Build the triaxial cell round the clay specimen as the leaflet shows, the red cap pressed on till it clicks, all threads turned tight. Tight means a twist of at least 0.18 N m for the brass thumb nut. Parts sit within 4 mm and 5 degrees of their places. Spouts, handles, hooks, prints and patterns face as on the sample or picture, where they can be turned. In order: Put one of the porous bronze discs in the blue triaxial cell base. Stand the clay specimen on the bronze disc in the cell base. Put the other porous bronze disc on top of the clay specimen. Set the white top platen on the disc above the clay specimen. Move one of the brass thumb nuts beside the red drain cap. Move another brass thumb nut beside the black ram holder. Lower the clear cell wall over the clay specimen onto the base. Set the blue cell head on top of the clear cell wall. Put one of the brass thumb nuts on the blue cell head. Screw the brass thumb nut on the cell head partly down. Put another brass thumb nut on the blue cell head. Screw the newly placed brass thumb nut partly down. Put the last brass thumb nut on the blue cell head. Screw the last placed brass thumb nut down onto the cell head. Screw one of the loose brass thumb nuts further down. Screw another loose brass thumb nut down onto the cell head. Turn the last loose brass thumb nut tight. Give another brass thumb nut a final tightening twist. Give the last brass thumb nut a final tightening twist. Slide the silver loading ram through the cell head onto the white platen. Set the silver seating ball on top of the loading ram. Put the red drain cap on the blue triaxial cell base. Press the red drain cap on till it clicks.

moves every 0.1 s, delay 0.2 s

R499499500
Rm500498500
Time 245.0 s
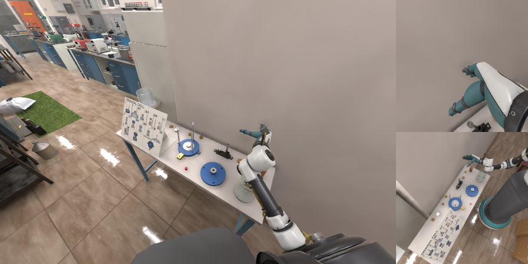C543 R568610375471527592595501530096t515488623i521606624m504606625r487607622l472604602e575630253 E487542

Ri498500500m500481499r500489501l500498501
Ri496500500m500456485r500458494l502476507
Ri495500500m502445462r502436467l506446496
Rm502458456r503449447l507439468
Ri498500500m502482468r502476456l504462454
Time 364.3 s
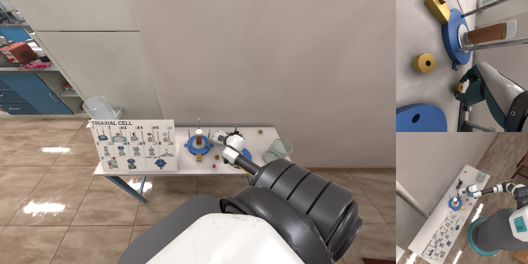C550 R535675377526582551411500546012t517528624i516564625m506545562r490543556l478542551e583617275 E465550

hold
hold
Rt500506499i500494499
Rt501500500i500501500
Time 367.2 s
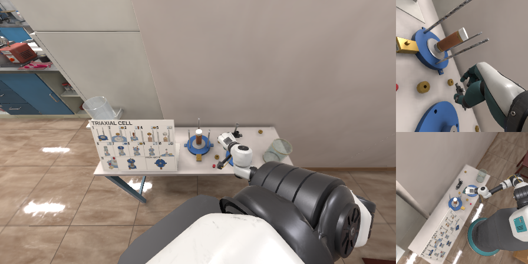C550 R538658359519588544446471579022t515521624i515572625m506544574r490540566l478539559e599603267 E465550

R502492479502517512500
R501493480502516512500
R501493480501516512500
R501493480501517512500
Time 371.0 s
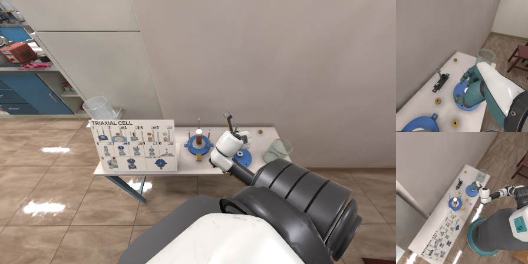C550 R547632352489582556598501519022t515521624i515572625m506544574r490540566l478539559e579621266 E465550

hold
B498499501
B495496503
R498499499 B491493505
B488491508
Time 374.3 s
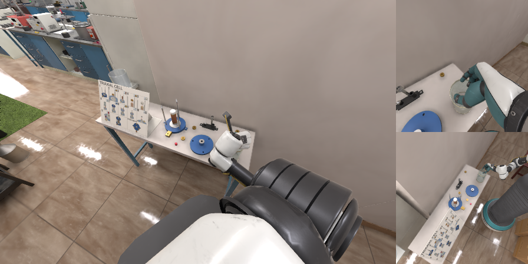C550 R546632352489582556598501519022t515521624i515572625m506544574r490540566l478539559e576622266 E465550

B489492507
B492494505
hold
hold
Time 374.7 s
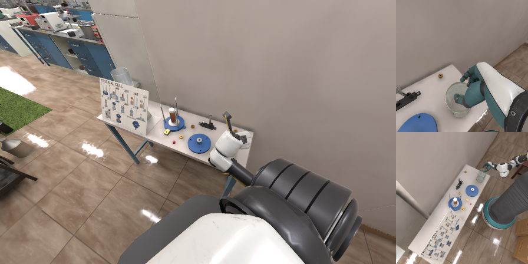C550 R546632352488582556598501519022t515521624i515572625m506544574r490540566l478539559e577622266 E465550

hold
hold
hold
hold
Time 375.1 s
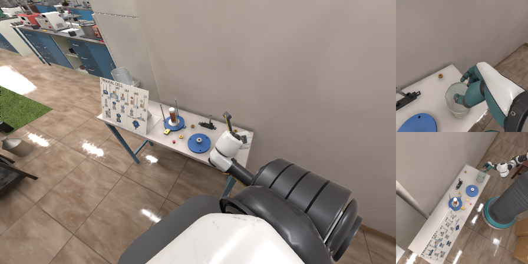C550 R547632352489582556598500519022t515521624i515572625m506544574r490540566l478539559e578622266 E465550

Ri500501500
Rt500492502i500511500m499501506r500500502
Rt498473500i501526497m498514525r499502518l501498506
Rt499458493i501542490m497550540r496527543l499508531
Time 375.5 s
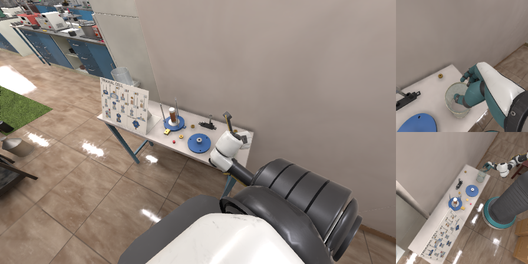C550 R547632352489582556598501519023t515521624i515573625m506544575r490540566l478539559e578622266 E465550

Rt500455484i505545483m498572530r495568543l494544545
Rt499468483m500568509r497579522l488581522
Rt500484488i504516490r500563496l491577493
Rt501495495m501519493r502530490l496542481
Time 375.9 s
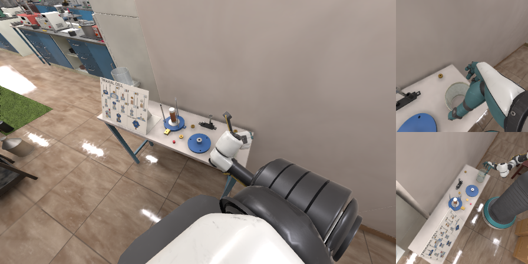C550 R547632352489582556598501519096t514474616i518620614m503601617r486583615l475561602e578622266 E465550

Rt502498497m500508496r502513493l501512489
R497500500t501503503i500492507m500495506r501496505l503494506
R494505500t500511508i500487510m500489509r500490509l503494507
R492509500t500511509i500487510m500488509r500489509l502493507
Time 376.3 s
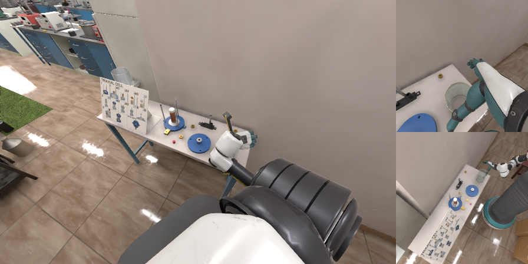C550 R547632352489582556598500519096t515464607i521630607m504629609r487629605l469622587e578622266 E465550

R493507499500500499500t500511507i500487508m500488508r500488508l501492507
Ri500495504m500496504r500495503l500495504
R498499500t500504502i500495503m500496503r500495503l500495503
Rt500503502m500497501r500497502
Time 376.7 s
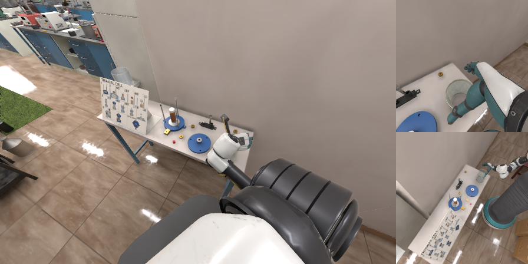C550 R545635352489582556598500519096t515477617i521613620m504614621r488615617l472612597e573625263 E465550

Rt500504502m500499500
Rt500499499i500496501m500497501
Rt500494497i500499501m500499501
Rt500501501
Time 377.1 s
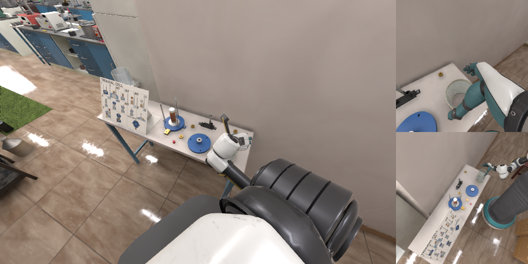C550 R545635352489582556598500519096t515482620i521611621m504612622r488611619l472606601e572625263 E465550

R498507500t500506502i500499500m500500499
R499518500t500501500i501500500m499500500
R499524500t500501500
R499521500500500501500t500500501m500500501
